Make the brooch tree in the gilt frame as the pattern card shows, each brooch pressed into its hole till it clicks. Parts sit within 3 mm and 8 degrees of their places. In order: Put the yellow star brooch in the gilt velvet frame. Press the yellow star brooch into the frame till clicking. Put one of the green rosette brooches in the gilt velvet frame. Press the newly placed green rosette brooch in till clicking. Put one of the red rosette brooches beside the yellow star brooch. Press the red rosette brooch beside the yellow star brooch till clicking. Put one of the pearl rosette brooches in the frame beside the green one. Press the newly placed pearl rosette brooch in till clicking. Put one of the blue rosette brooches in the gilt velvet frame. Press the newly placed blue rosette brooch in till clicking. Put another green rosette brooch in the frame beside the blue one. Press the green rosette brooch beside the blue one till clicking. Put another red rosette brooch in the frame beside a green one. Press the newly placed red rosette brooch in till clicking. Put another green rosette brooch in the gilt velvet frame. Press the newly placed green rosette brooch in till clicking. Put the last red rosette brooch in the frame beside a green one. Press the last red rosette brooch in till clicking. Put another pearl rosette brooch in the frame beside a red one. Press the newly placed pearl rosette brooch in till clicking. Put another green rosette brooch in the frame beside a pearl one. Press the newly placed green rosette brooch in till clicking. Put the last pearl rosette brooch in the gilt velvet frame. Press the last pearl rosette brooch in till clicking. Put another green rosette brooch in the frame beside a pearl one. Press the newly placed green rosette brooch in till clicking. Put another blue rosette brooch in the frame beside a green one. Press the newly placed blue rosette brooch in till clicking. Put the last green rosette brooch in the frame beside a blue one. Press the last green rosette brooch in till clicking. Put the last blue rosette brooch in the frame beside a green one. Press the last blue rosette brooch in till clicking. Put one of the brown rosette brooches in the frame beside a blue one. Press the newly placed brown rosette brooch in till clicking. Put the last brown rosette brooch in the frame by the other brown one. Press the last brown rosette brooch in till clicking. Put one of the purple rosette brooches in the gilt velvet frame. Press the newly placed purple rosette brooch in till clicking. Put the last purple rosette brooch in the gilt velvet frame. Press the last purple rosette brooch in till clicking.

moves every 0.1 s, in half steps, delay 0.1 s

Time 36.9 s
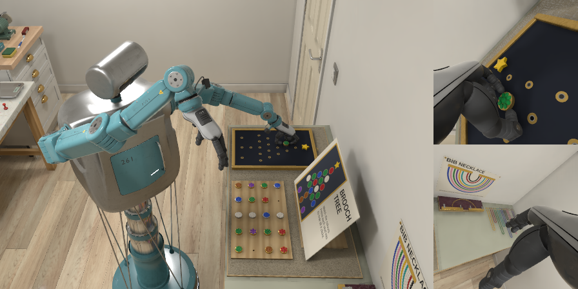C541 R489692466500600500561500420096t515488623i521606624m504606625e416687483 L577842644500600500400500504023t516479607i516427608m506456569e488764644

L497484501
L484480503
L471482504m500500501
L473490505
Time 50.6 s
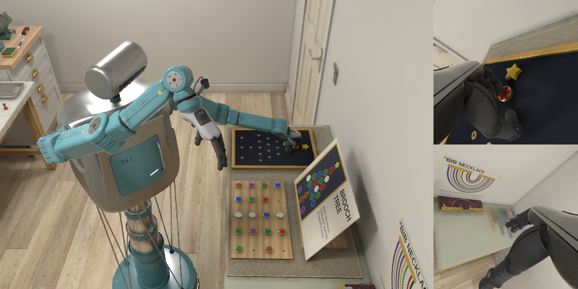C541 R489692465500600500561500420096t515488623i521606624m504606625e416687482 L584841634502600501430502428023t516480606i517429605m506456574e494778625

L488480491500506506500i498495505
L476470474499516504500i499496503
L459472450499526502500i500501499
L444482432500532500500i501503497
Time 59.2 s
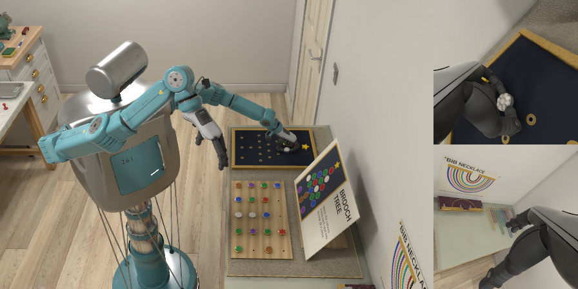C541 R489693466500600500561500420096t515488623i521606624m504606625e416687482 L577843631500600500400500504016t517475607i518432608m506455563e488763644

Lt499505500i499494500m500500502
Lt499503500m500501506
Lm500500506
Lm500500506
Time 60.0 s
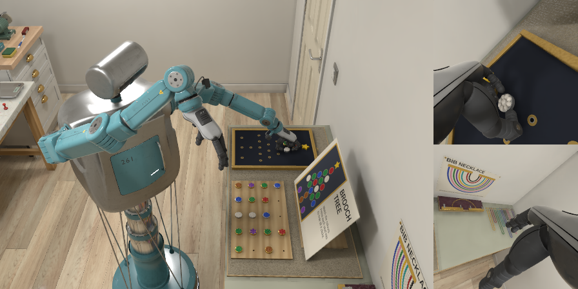C541 R489693466500600500561500420096t515488623i521606624m504606625e416687482 L577841631500600500400500504023t516479607i517426608m506456573e488763644

L470482506
L472492507
L481502506498500499500
L490516503
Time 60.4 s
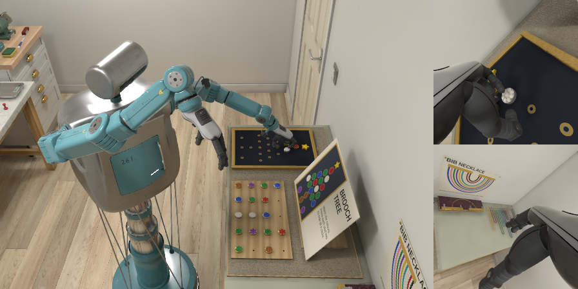C541 R489692466500600500561500420096t515488623i521606624m504606625e416687482 L571838633500600500400500504023t516479607i517427608m506456574e483761648

L498524499
L498526499
L496526500i499498502
L495524502i499497503
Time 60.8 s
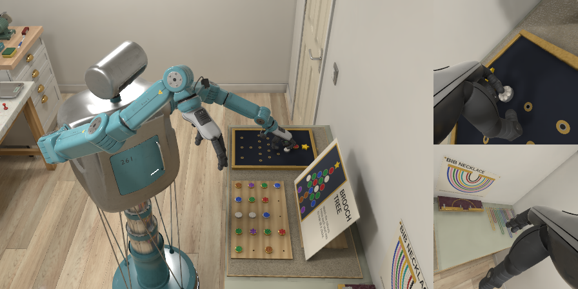C541 R489692465500600500561500420096t515488623i521606624m504606625e416687482 L571840632502600499400502504022t516479607i517429605m506456574e482763647

Li499496504
hold
L494520504502500505500i498494505
hold
Li498493506
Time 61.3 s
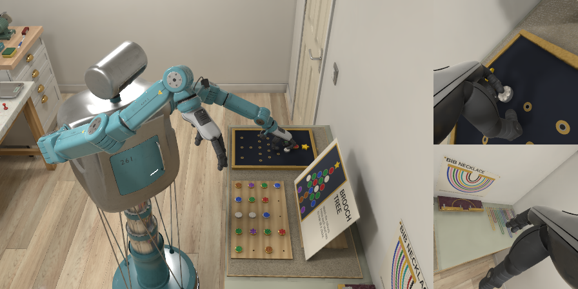C541 R489692465500600500561500420096t515488623i521606624m504606625e416687482 L572841632502600500400502504022t516479607i517430605m506456574e482763647

L495518502i498492507
L495502502
L494484500i498491507
L491474484500506504500
L485470460499516502500i499497501
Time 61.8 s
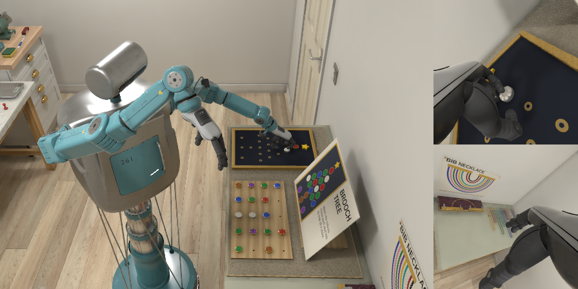C541 R489693465500600500561500420096t515488623i521606624m504606625e416687482 L571839632501600500400501504024t516479607i516424611m506456574e481762648

L476476433500522500500i501504497
L470488414500524500500i501506496
L471496406500526500500e504498500
L476498405499528502500e515498495
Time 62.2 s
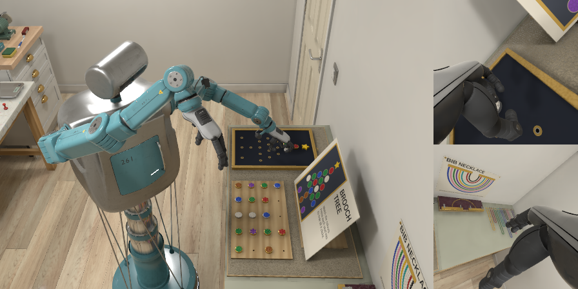C541 R489692466500600500561500420096t515488623i521606624m504606625e416687483 L566834619501600500402501518024t516480607i516424609m506456574e479761650

L477500406499528502500i500501499e519504490
L478500404500528500500e523508485
L481500403500526500500e528506483
L484500405499526502500e536506477
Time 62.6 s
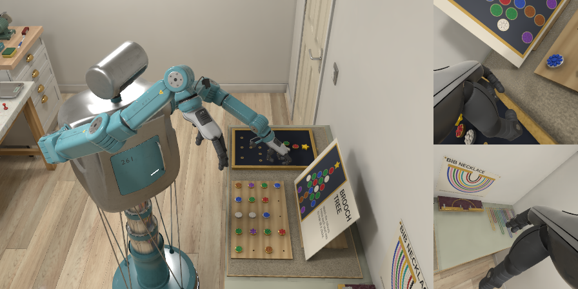C541 R489692466500600500561500420096t515488623i521606624m504606625e416687483 L561834599500600500408500538023t516479607i516427608m506456574e483762648

L488508406499526502500e540508472
L490516413498526499500
L494522436498520499500
L497524463500514500500
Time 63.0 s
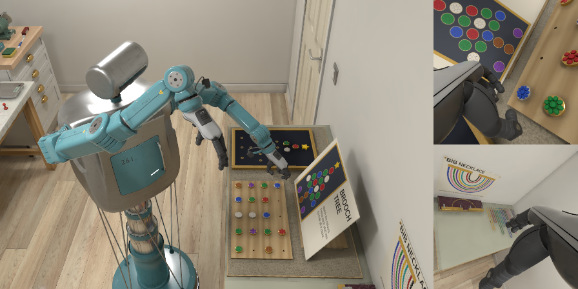C541 R489693466500600500561500420096t515488623i521606624m504606625e416687483 L558836577501600500418500557023t516479607i517427608m506456574e492764640

L498516482
hold
hold
L500500500
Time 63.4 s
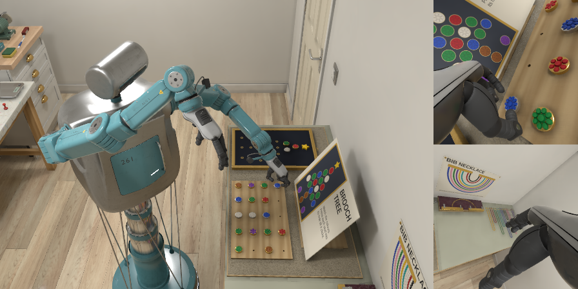C541 R489692466500600500561500420096t515488623i521606624m504606625e416687483 L558839573500600500420500560023t516479607i517427608m506456574e493765639

L500504500t501497500i501503500
L503518499t501495500i501505500
L503532499
L502528501499502502500i500505500
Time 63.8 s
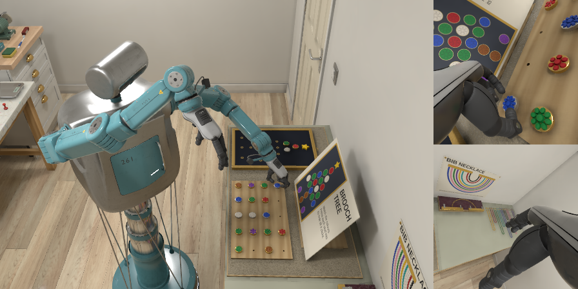C541 R489692466500600500561500420096t515488623i521606624m504606625e416687483 L558842573500600500420500560018t517476607i517430608m506456574e494766638

L500516500t500498500i500505500
L500506500t500503500i500501500
Lt500500499i500501499m500500499
L499504502500500500500t500497498i500503498m500500497
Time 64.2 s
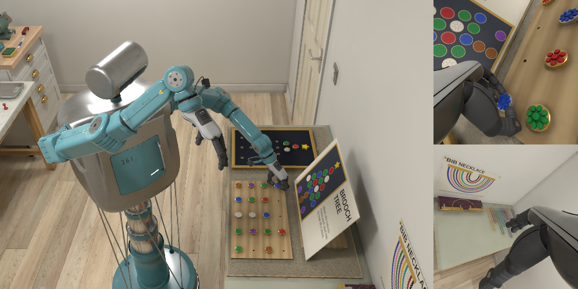C541 R489692466500600500561500420096t515488623i521606624m504606625e416687483 L558844573500600500421500561016t517476607i517433607m506456574e494767637

Lt500495498
Li501505499m500500497
Lt500495499i501506499m500500497
Lm500500497
L500496500m500500497
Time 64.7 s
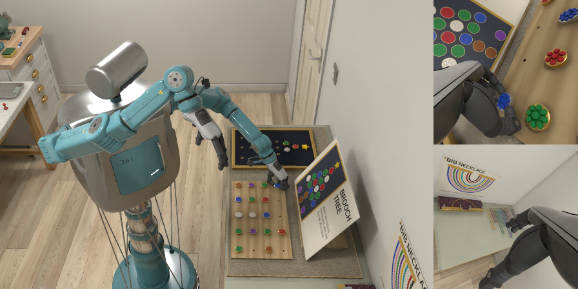C541 R489692466500600500561500420096t515488623i521606624m504606625e416687483 L558844573500600500421500561015t517474606i518434607m506456570e494767637

L500488500m500500497
L500476500
L500468500m500500497
L500466500
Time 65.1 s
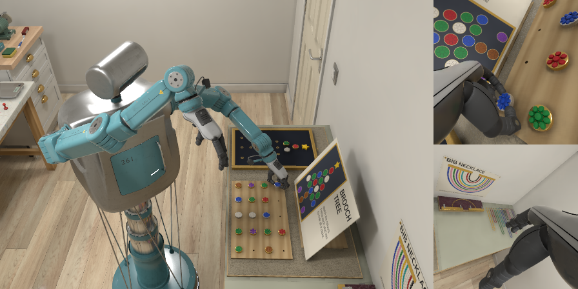C541 R489693466500600500561500420096t515488623i521606624m504606625e416687483 L558842573500600500421500561014t517474607i518434608m506456566e494766638

L500468504500498500500
L503476527500494500500m500499498
L506484553500488500500
L509492578500482500500
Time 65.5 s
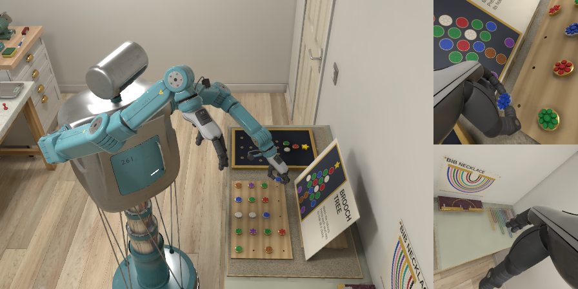C541 R489693465500600500561500420096t515488623i521606624m504606625e416687483 L559835577500600500419500558014t517474607i518434608m506455563e492761643

L510496593500478500500
L512500600500476500500
L512500600500476500500
L512500600502478501500
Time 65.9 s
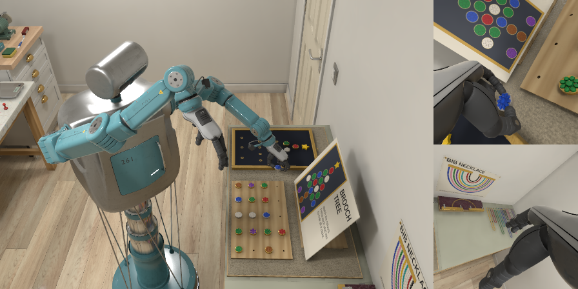C541 R489692466500600500561500420096t515488623i521606624m504606625e416687483 L560834594500600499411500546015t517474607i518434608m506455563e486759648

L512500600502478501500e465502515
L512502600500476500500e459522506
L512502600501476498500e463522503
L512500600503478499500e472518500
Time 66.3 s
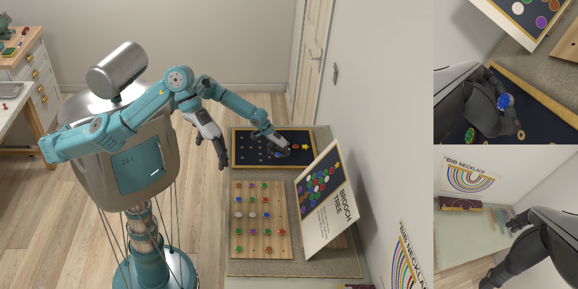C541 R489693466500600500561500420096t515488623i521606624m504606625e416687483 L563834616500600499405500530015t517474607i518434608m506455563e478759651

L512500600502478501500e480516497
L512502599500476500500
L512504594500478500500
L508506576502482501500
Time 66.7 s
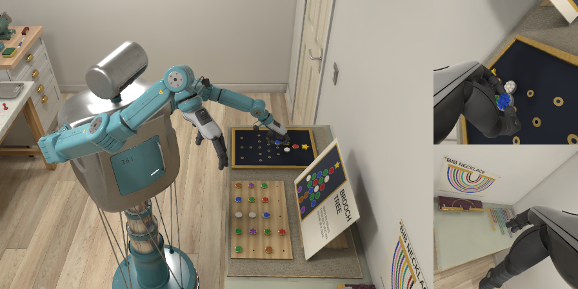C541 R489692466500600500561500420096t515488623i521606624m504606625e416687483 L565834638500600499401500514015t517474607i518434608m506455563e474762651

L506508551503488499500
L504504525501494498500
L502500507
hold
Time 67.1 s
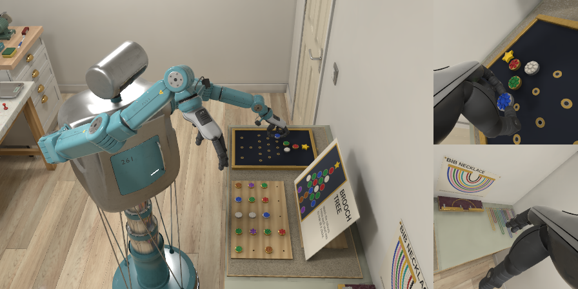C541 R489693466500600500561500420096t515488623i521606624m504606625e416687482 L567836650500600499400500504015t517474607i518434608m506455563e475762651

hold
L501514498
L499526497
L499526497
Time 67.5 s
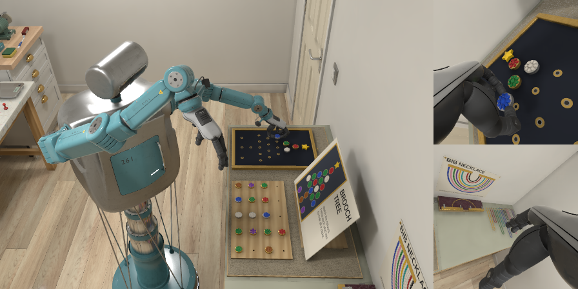C541 R489692466500600500561500420096t515488623i521606624m504606625e416687482 L567837650500600499400500504015t517474607i518434608m506455563e476762650

L498522499
L500518500
L500514500
hold
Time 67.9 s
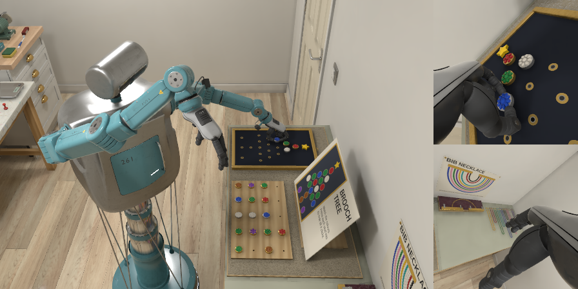C541 R489692466500600500561500420096t515488623i521606624m504606625e416687483 L566842650500600500400500504015t517474607i518434608m506455563e477765648

L500502500
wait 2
Lt500498499i500503499
Lt501500500i500501500
Lt500501500i500499500
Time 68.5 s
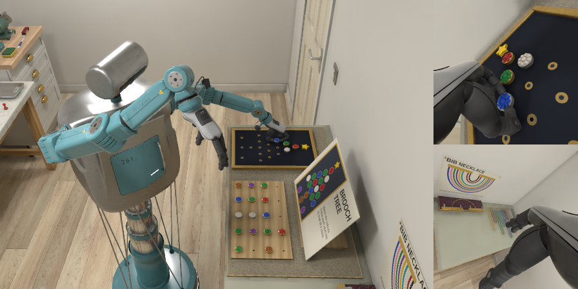C541 R489692466500600500561500420096t515488623i521606624m504606625e416687483 L566842650500600500400500504015t517474607i517434608m506455563e477765648

Lt500502500i500498500
Lt499503500i500498499
Lt499503500i500497500
Lt499505500i499495500m500501504
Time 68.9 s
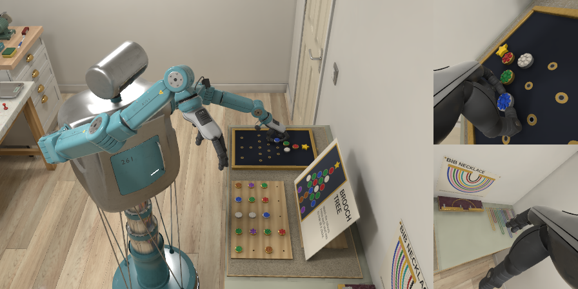C541 R489692466500600500561500420096t515488623i521606624m504606625e416687483 L566842650500600500400500504018t517476607i517432608m506455563e477765648

Lt500503500m500501506
hold
Lm500500506
L500496500m500500506
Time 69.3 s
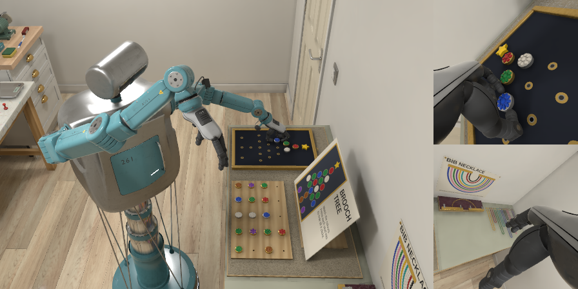C541 R489692466500600500561500420096t515488623i521606624m504606625e416687483 L566842650500600500400500504023t516480607i516427608m506456568e477765648

L500488500
L490482503
L476480506
L470486506502500501500
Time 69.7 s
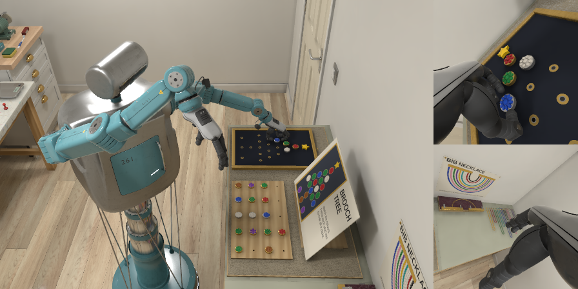C541 R489693466500600500561500420096t515488623i521606624m504606625e416687483 L566840650500600500400500504024t517480607i516427608m506456574e476764649

L474494505
L486508503
L496522500
L500526500
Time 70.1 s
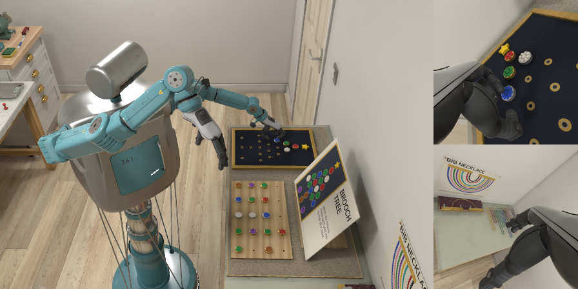C541 R489692466500600500561500420096t515488623i521606624m504606625e416687483 L561839651500600501400500504024t517480607i516427608m506456574e470763651

L496526499
L496526500
Li499497504
Li499496505
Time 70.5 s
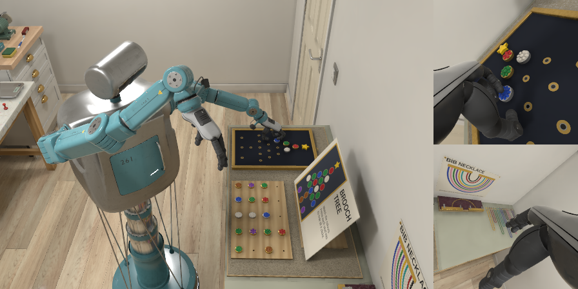C541 R489692465500600500561500420096t515488623i521606624m504606625e416687482 L561841651502600500400502504022t517480607i517429604m506456574e471765650

Li499495506
hold
L493510502i498494507
L493492502i498493507
L492478486500502504500i498493506
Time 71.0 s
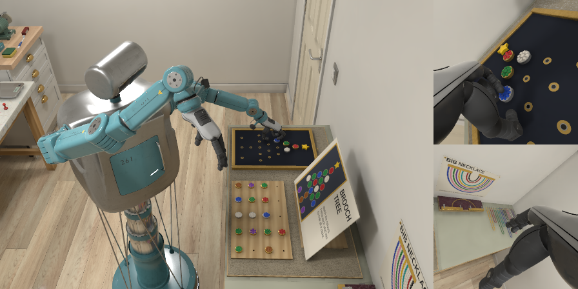C541 R489693465500600500561500420096t515488623i521606624m504606625e416687482 L561840651502600500400502504023t517480607i517429606m506456574e471765650

L492470463500506504500e480506501
L491472433499510502500i501501499e481516495
L488482408500512500500i501504497
L486492394500512500500i501504497
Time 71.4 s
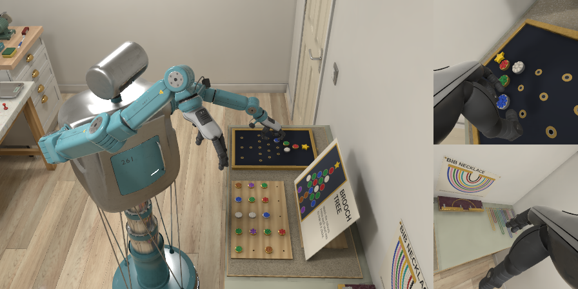C541 R489692466500600500561500420096t515488623i521606624m504606625e416687483 L559835643500600500400500508026t517480607i515422611m506456574e467765651

L485498392500512500500
L483500391499514502500i500501499
L484500389499514502500
L484500389500514500500
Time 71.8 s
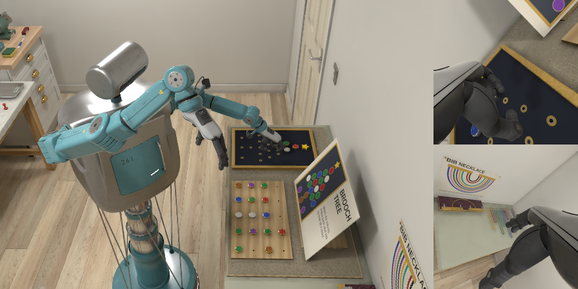C541 R489692466500600500561500420096t515488623i521606624m504606625e416687483 L556834617500600501402500519024t517480607i516426608m506456574e466772646

L486500390498514499500
L485502392497514501500
L485502392499514502500
L483500391500514500500
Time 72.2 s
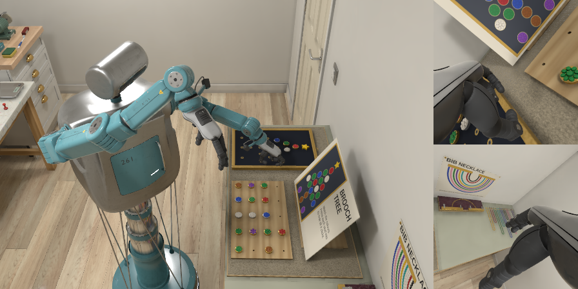C541 R489692466500600500561500420096t515488623i521606624m504606625e416687483 L552834593500600500404500529024t517480607i516427608m506456574e470779639

L484498389500514500500
L484500389498514499500
L485500392498514499500
L485500392500514500500
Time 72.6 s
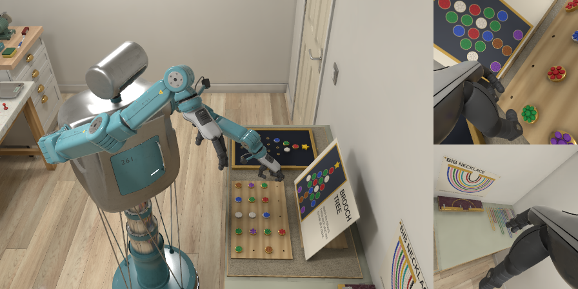C541 R489692466500600500561500420096t515488623i521606624m504606625e416687483 L550834572500600500407500537024t517480607i516427608m506456574e474784632

L485500392500512500500
L485500392499512502500
L483500391499514502500
L483500391498514499500
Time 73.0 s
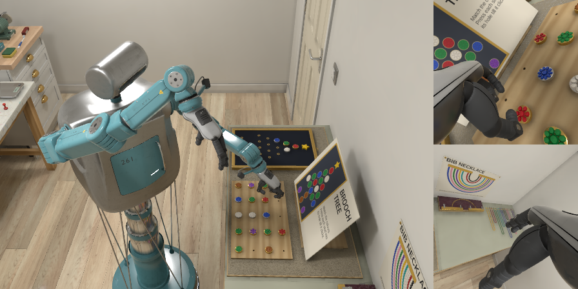C541 R489692466500600500561500420096t515488623i521606624m504606625e416687483 L546834549500600500411500546024t517480607i516427608m506456574e481790618

L485500392498514499500
L485502392500514500500
L484508394500514500500
L487518410498512499500
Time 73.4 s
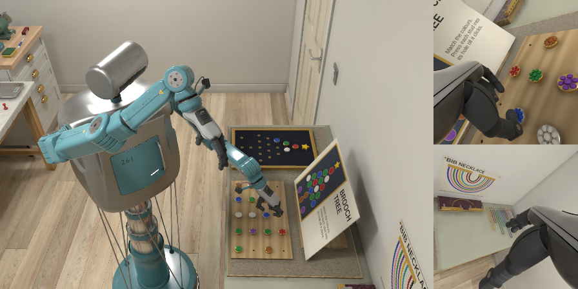C541 R489692466500600500561500420096t515488623i521606624m504606625e416687483 L543834525500600501416500555024t517480607i516427608m506456574e486794601

L490526436498508499500
L494524466500506500500
hold
hold
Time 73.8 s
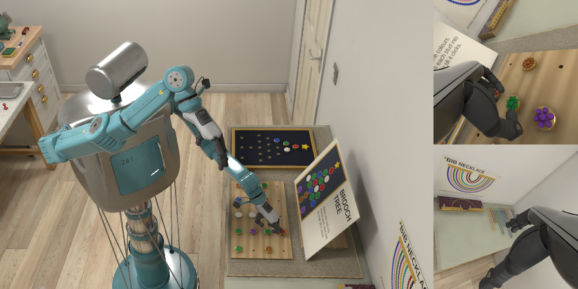C541 R489692466500600500561500420096t515488623i521606624m504606625e416687483 L541839510500600501420500560024t517480607i516427608m506456574e487795589

hold
hold
L502518501t500497500i500503500
L502534501t501495500i501505500
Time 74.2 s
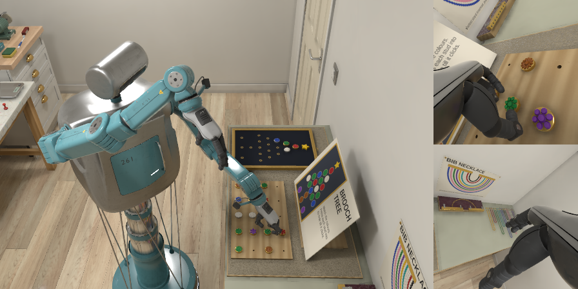C541 R489692466500600500561500420096t515488623i521606624m504606625e416687483 L541839510500600501421500561024t517480607i516427608m506456574e487795589

L500530500498500499500i501505500
L500516500i501505500
Lt500498500i501505500
hold
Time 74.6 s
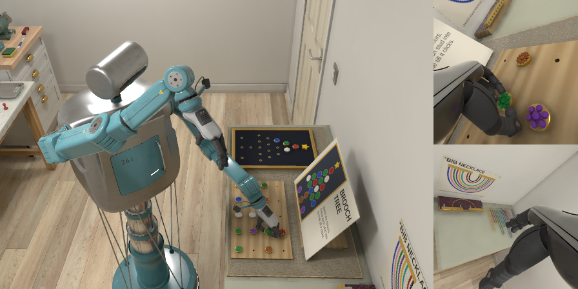C541 R489692466500600500561500420096t515488623i521606624m504606625e416687483 L541844510501600499421501561017t517476607i517432608m506456574e486795589

Lt500502500i500501500
Lt500499499i500502499
Lt500497498i500504498m500500497
Lt500495498
Lt500496499m500500497
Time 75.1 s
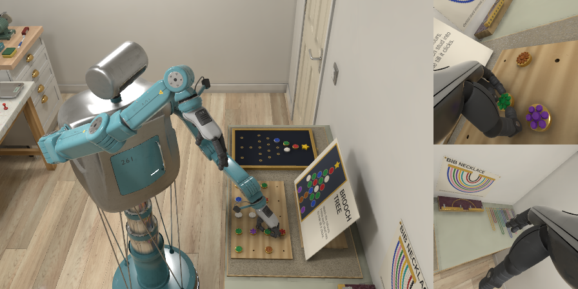C541 R489693466500600500561500420096t515488623i521606624m504606625e416687483 L541844510500600499420501561015t517475606i518434607m506456573e486795589

L499496502t500495499i501506499m500500497
L499488502m500500497
L500476500i501507498m500500497
L500468500
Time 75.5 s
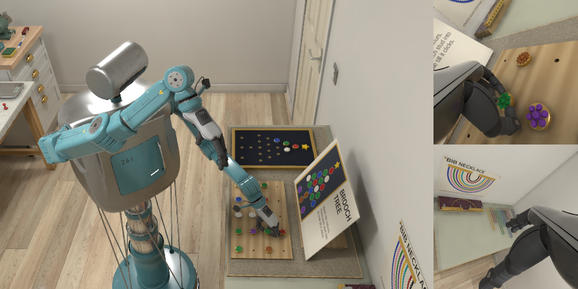C541 R489693466500600500561500420096t515488623i521606624m504606625e416687483 L541843510500600500421500561014t517474607i517434608m506456569e486795589

L502466501m500500497
L502468505
L507476528500496500500
L511484557501492503500m500500497
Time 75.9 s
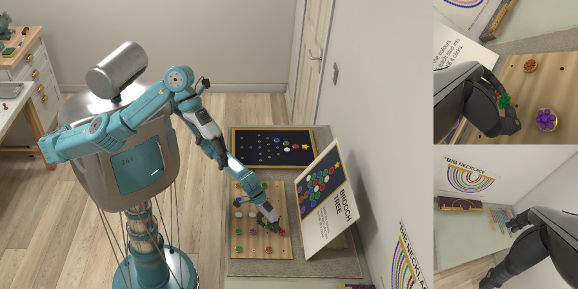C541 R489692466500600500561500420096t515488623i521606624m504606625e416687483 L541837511500600500420501561014t517474607i517434608m507456566e487794590

L516490583501488503500
L520496599500486500500
L522500606500486500500
L520500606500486500500
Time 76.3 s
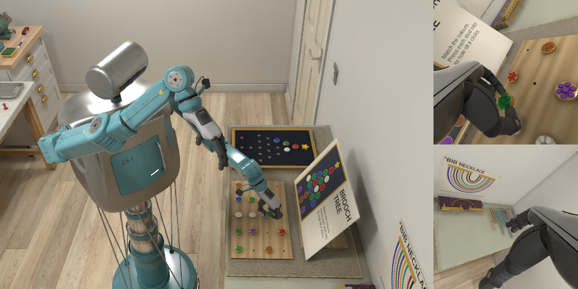C541 R489692466500600500561500420096t515488623i521606624m504606625e416687483 L544834527500600500416500554014t517474607i517434608m507456563e486793602

L520500606500484500500
L522500606500484500500
L522500606502486501500
L520502606502486501500
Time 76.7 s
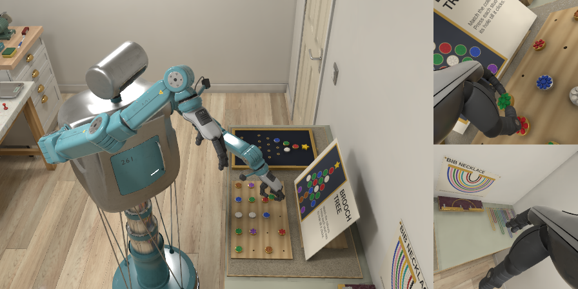C541 R489692466500600500561500420096t515488623i521606624m504606625e416687483 L549834550500600499410500544014t517474607i517434608m507456563e481790618

L520502606500484500500
L522500606500484500500
L522500606503486499500
L520500606503486499500
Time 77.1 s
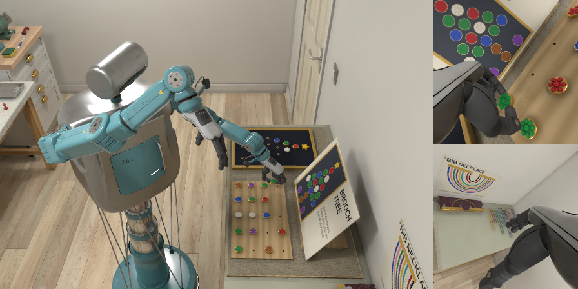C541 R489692466500600500561500420096t515488623i521606624m504606625e416687483 L553834573500600499406500534014t517474607i517434608m507456563e476784631

L520500606500486500500
L522502606500486500500
L522502606500484500500e490470533
L520500606502484501500
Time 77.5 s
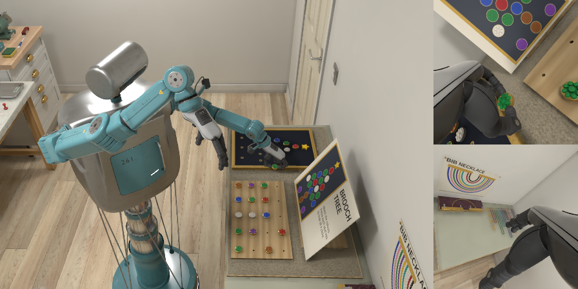C541 R489692466500600500561500420096t515488623i521606624m504606625e416687483 L558834597500600499403500524014t517474607i517434608m507456563e472778639

L520500606502486501500
L520500606501486498500
L523500605501484498500
L520502599500486500500
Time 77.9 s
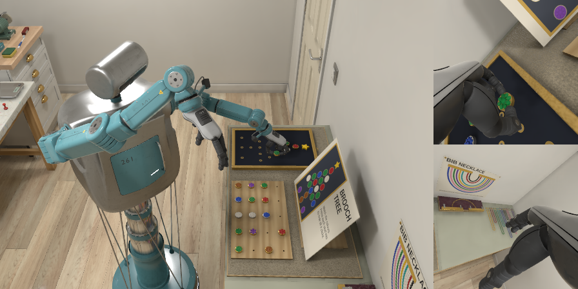C541 R489693466500600500561500420096t515488623i521606624m504606625e416687482 L562834620500600500401500513014t517474607i517434608m507456563e471772645

L517506581500488500500
L511508557503492499500
L506504530503496499500
hold
